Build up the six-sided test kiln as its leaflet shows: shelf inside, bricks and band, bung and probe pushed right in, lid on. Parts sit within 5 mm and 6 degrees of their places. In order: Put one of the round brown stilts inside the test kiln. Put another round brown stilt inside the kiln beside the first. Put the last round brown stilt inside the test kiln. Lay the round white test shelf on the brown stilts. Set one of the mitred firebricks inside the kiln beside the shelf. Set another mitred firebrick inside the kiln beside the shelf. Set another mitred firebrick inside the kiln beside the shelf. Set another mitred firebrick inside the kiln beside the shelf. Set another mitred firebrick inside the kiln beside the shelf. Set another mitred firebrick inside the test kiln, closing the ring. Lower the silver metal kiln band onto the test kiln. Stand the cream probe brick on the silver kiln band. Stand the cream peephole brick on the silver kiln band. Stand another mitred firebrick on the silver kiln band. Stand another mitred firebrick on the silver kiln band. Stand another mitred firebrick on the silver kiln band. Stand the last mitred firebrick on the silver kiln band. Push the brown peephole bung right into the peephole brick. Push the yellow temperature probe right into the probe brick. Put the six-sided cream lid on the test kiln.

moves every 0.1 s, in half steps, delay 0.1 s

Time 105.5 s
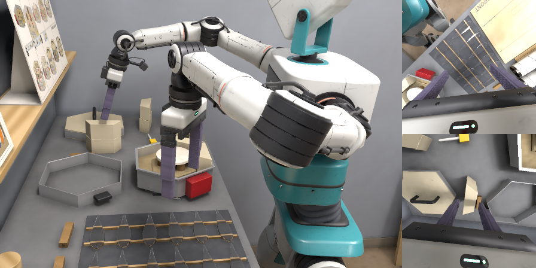C524 R424621562475597497513500401059e512547588 L496604432500600500464500407128e532543365

R500500500500502500500
R500500500
R500500500500500500500
R497504499
R497512497
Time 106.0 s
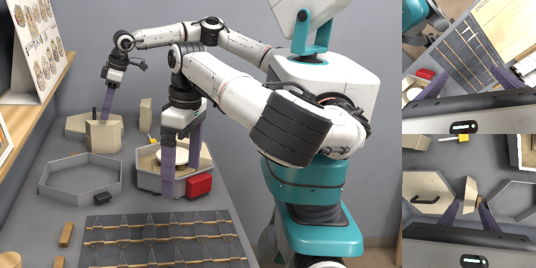C524 R424621562474597497513500401059e512547588 L496604432500600500464500407128e532543365

R494522496
R490530497
R492530497
R495524498
R496514500
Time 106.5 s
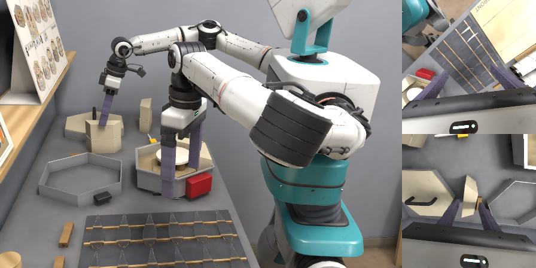C524 R422628561475597497513500401059e509551586 L496604432500600500464500407128e532543365

hold
hold
R500498500500500500460
R500498500500500500460
R500500500500500500460
